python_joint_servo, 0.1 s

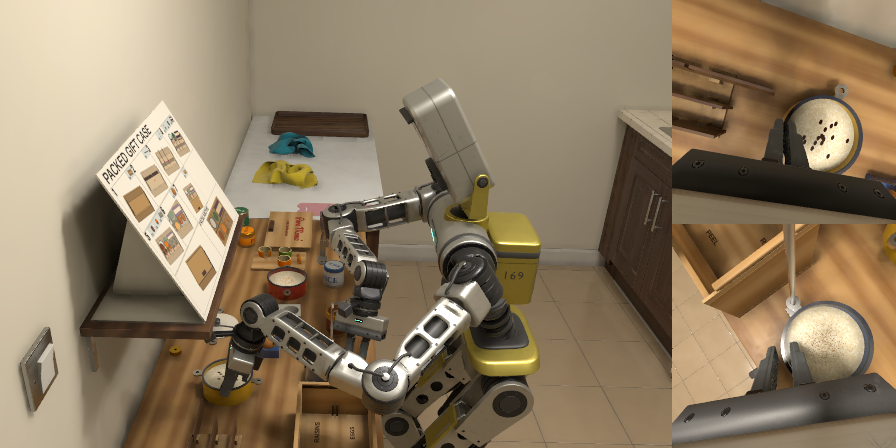R joints 80 -10 -91 99 -116 73 42, 294 211 52, 15 40 -90, 93 -36 0, 18. L joints 56 45 -46 89 -127 89 34, 564 298 48, 36 3 -93, 8 -100 0, 5. Torso joints 348. Base. Camera 336 1408 981, 1 -90 -43, -100 -2 3
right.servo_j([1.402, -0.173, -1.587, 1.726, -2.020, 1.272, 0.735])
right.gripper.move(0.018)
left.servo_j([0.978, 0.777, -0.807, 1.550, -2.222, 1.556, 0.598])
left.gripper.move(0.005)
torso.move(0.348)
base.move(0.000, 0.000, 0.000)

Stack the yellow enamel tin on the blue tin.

right.servo_j([1.448, -0.173, -1.529, 1.741, -1.968, 1.316, 0.733])
left.servo_j([1.002, 0.803, -0.787, 1.610, -2.191, 1.614, 0.622])
left.gripper.move(0.000)
